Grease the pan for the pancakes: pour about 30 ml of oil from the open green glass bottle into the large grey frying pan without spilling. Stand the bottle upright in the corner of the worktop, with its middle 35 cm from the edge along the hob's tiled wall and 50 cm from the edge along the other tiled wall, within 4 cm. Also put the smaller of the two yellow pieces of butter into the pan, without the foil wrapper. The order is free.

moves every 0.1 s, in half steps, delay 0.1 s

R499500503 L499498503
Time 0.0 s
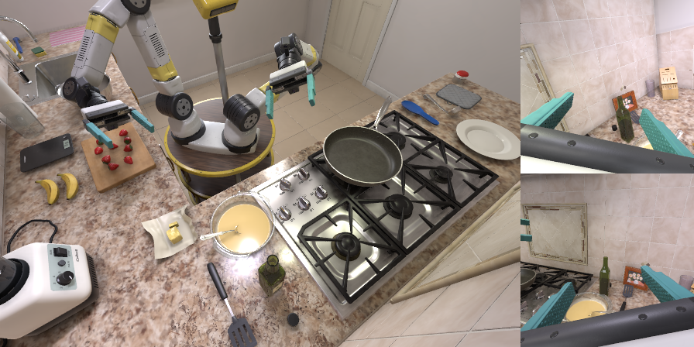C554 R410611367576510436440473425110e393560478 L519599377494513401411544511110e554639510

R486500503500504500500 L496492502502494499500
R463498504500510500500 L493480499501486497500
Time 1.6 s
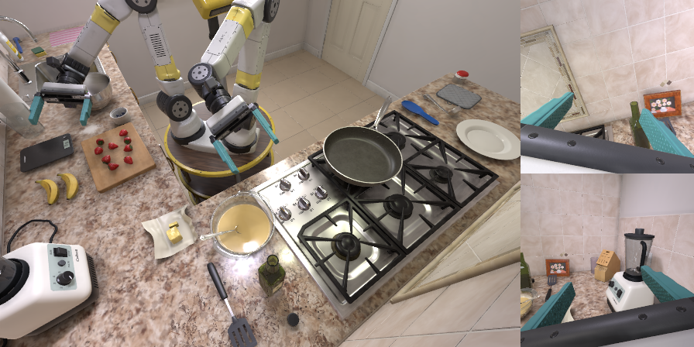C554 R348611384521510403406473477110e401561485 L496605337552523417419545462110e501564471

L489582442501494520500
L493586445501494520500
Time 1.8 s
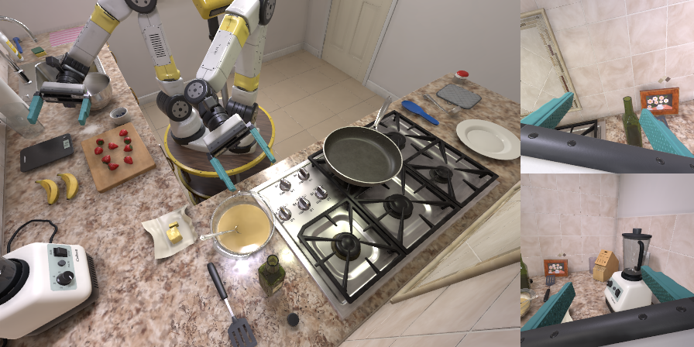C554 R347611384521510403406474477110e401561485 L494614330552526419417540460110e497561459

L496590450501494522500
L496594454502494524500
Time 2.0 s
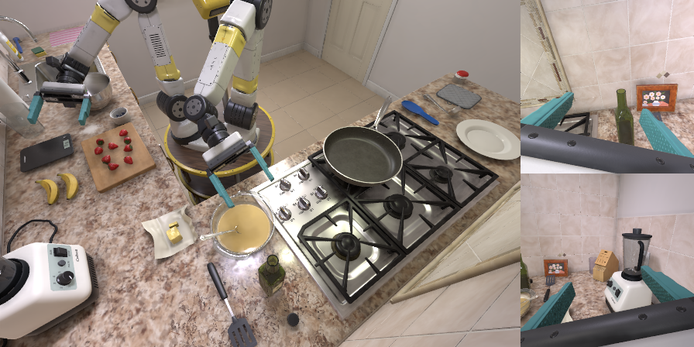C554 R347611384521510403406474477110e401561485 L494624324552531420416533458110e494560449

L496594459501494527500
L501596463500492530500
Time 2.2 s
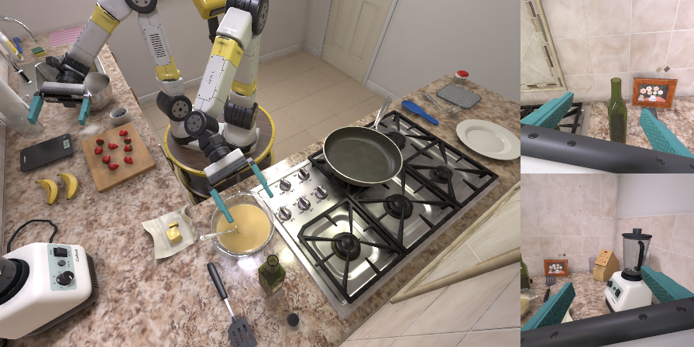C554 R347611384521510403406474477110e401561485 L493634318551536422414525456110e492560439

L501596468500490530500
L501592472500490530500
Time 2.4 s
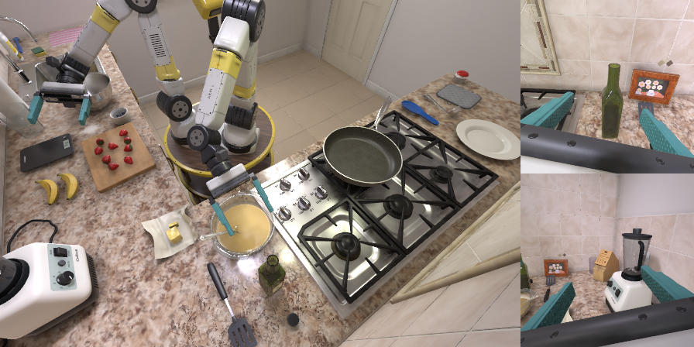C554 R347611384521510403406474477110e401561485 L493645314549542424413515452110e489561431

L502574478500494525500
L501552486499496519500
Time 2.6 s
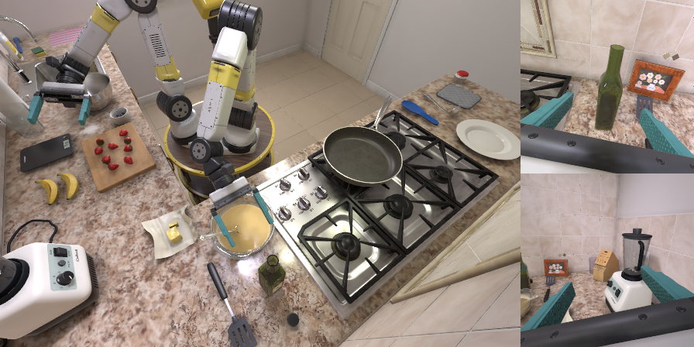C554 R347611384521510403406474477110e401561485 L493655311547547426414506449110e487563423

L499530494499496512500
hold
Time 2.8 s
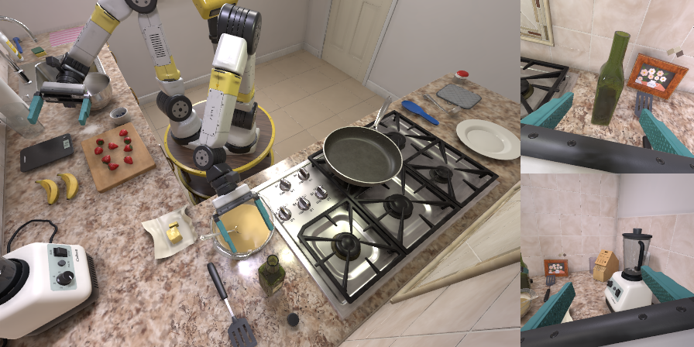C554 R347611384521510403406474477110e401561485 L493660309545550426415501448110e487564418

L501500502
hold
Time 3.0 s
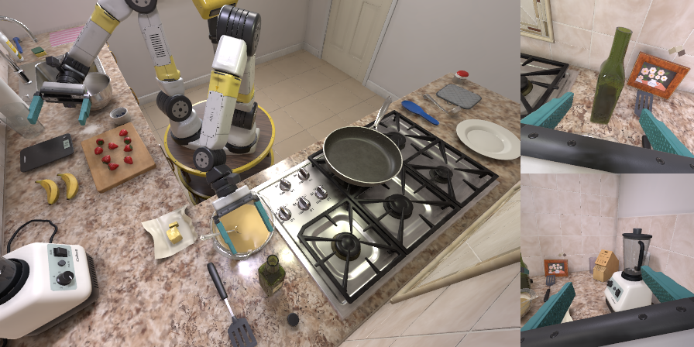C554 R347611384521510403406474477110e401561485 L493661309545550426415500447110e487565417

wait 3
R502498504 L502498504
hold
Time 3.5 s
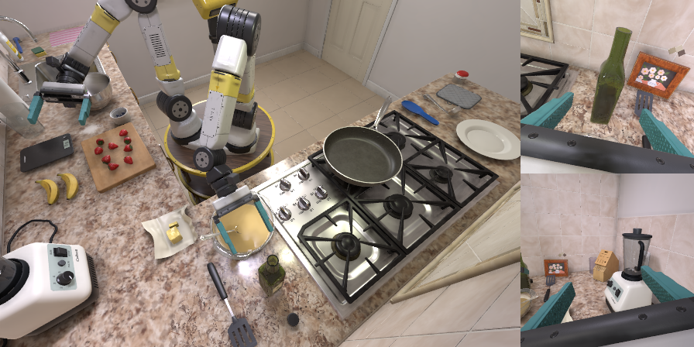C554 R347611384521510403406474477110e401561485 L493661309545550426415500447110e487565417

L502498504
R500500504
hold
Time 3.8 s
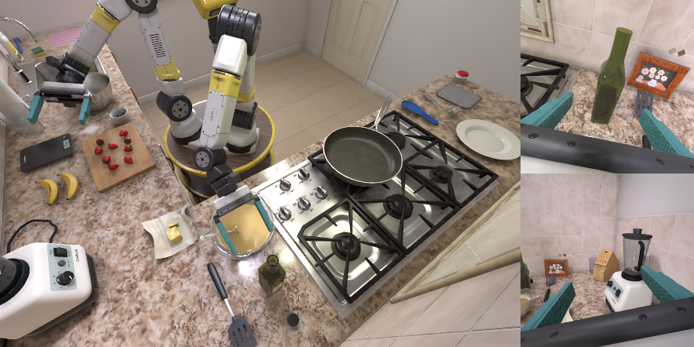C554 R347611384521510403406474477110e401561485 L493661309545550426415500447110e487564417

L502500499500500500497
L510510485500498500500
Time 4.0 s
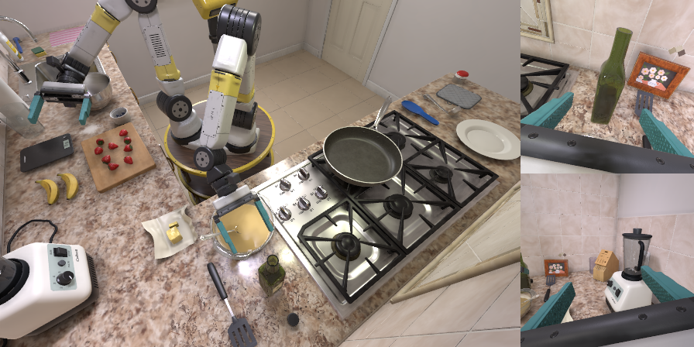C554 R347611384521510403406474477110e401561485 L493661309545550426415500447110e487564418

L520524466500494500490
L532536446500492500500
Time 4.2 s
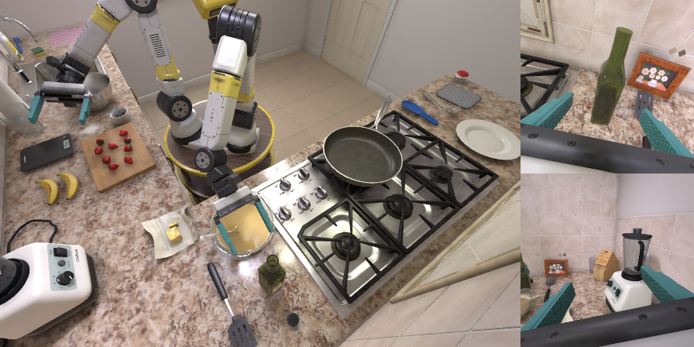C554 R347611385521510403406474477110e401561485 L494661308546550427415500447110e487565416

L540544435500492500490
L544544438500494500500
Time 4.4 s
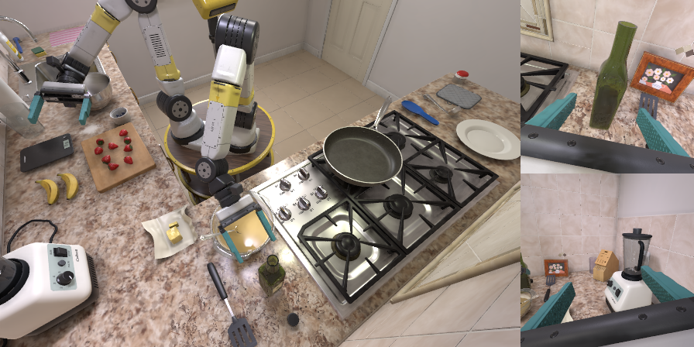C554 R347611384521510403406474477110e401561485 L497666302548550428417500444100e486568408

L540540444498496501493
L536532453
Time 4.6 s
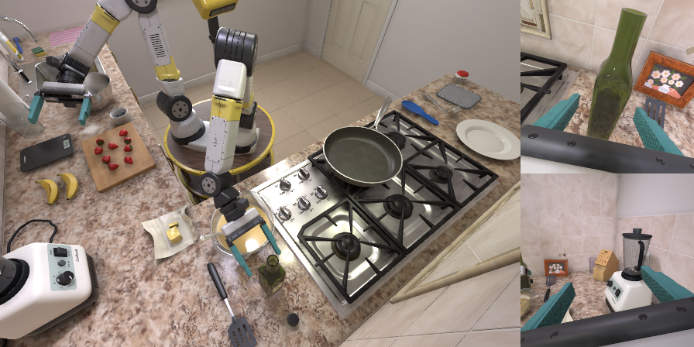C554 R347611384521510403406474477110e401561485 L502671295550551430418501442090e485572400

L528526463500500500493
R501498502 L522518473
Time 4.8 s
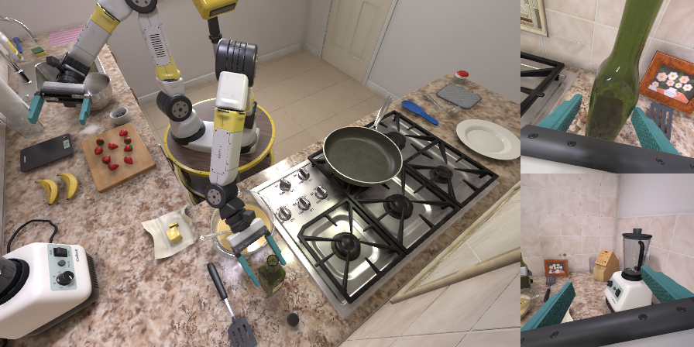C554 R347611384521510403406474477110e401561485 L506675289551550430419500441083e485576395

L516512483
L507506492
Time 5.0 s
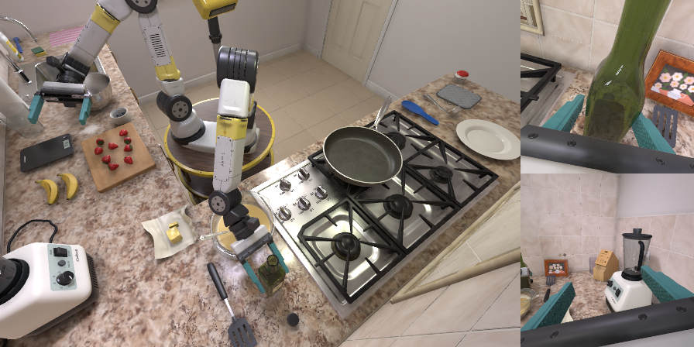C554 R347611384521510403406474477110e401561485 L509677285551551430419500441076e486578392

hold
L501498502
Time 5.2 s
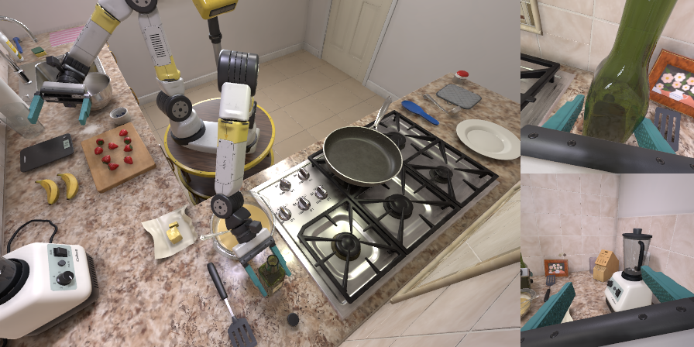C554 R347611384521510403406474477110e401561485 L509678284551551430419500441076e486579390

L501498502498500501460
L501498502498500501460
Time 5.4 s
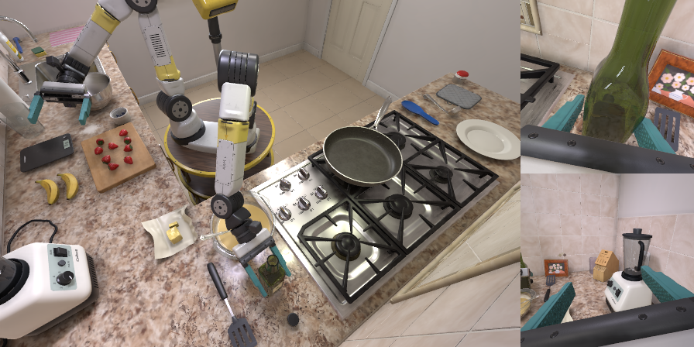C554 R347611384521510403406474477110e401561485 L509678284551550430419500441076e486579390

L500498504499500498460
hold
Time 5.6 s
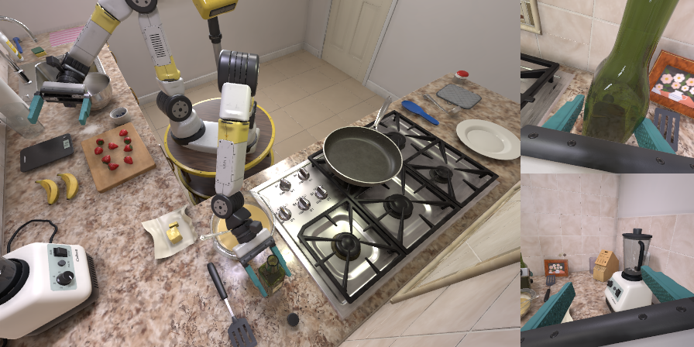C554 R347611384521510403406474477110e401561485 L509678284551550430419500441076e486579390

L501500502500500500460
L503500501500500500490
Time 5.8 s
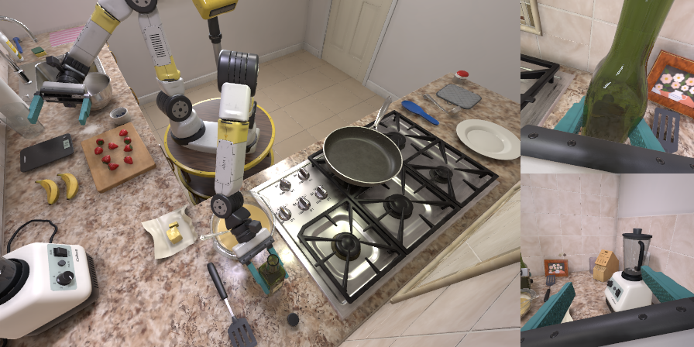C554 R347611384521510403406474477110e401561485 L509678284551550430419500441058e486579390

L501496502500500500490
L501484502500500500490
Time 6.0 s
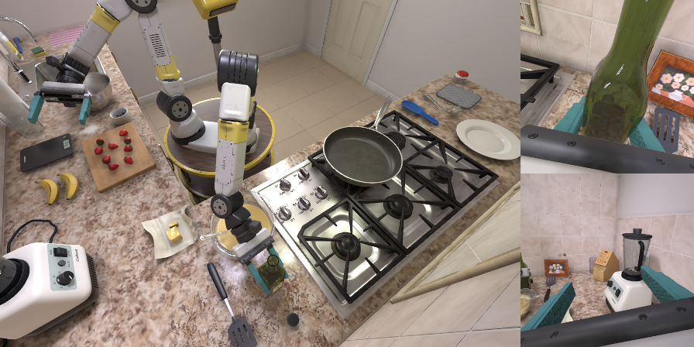C554 R347611384521510403406474477110e401561485 L509678284551550430419500441058e486579390

L501470502
L501454502
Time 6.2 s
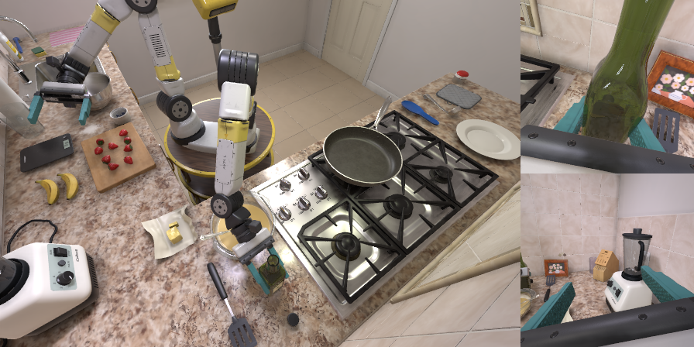C554 R347611384521510403406474477110e401561485 L509677284551550430419500441058e486578391

L499448503
L499456503
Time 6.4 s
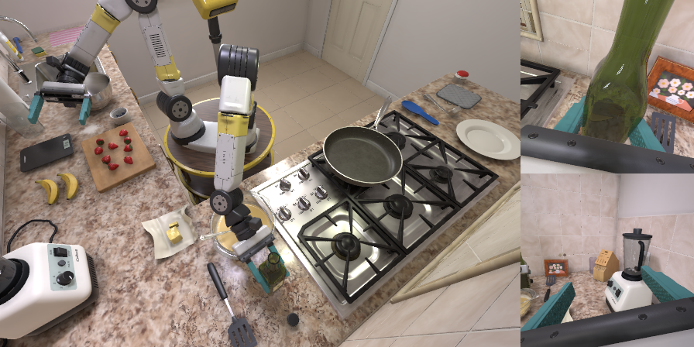C554 R347611384521510403406474477110e401561485 L510672284551550430419500441058e486577393

L499468503
hold
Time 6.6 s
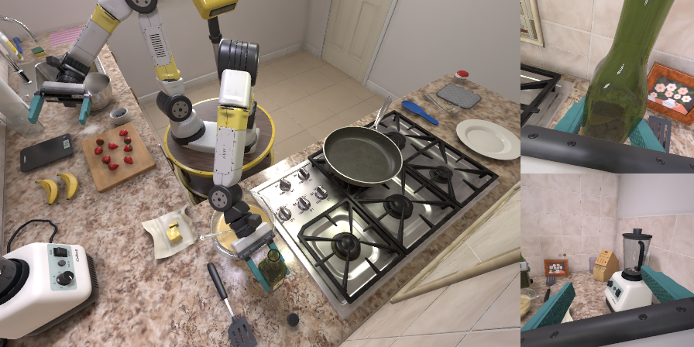C554 R347611384521510403406474477110e401561485 L509668284551550430419500441058e486575396

hold
L499496503
